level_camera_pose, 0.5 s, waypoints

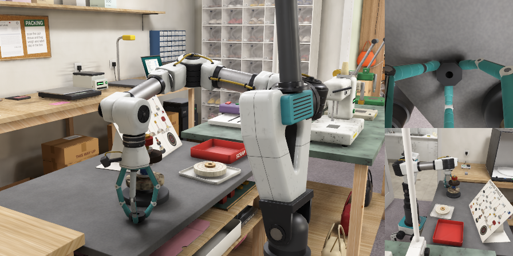R -153 500 1059, 0 100 0, 0 0 100, 37, tips 0 -23 199, 21 13 199, -23 13 199. Base. Camera 519, 0 23 97, 100 0 0
R462625515500600500500500600037t500500500i500500500m500500500 B500500500

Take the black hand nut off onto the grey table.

R462626515500600501505500600042t500497500i502502500m498502500
